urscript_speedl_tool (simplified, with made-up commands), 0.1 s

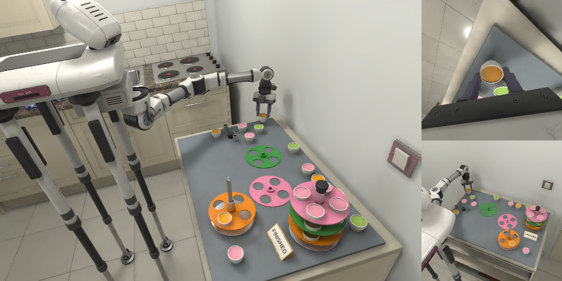R 205 739 1241, -10 98 -16, 86 0 -52, 49. Base. Camera 808, -7 58 81, 99 11 0

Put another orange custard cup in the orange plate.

speedl(in_tool([-0.121, 0.026, -0.132, 0.00, 0.00, 0.00]), a=5)
rq_move(165)
set_base([0.000, 0.000, 0.00])
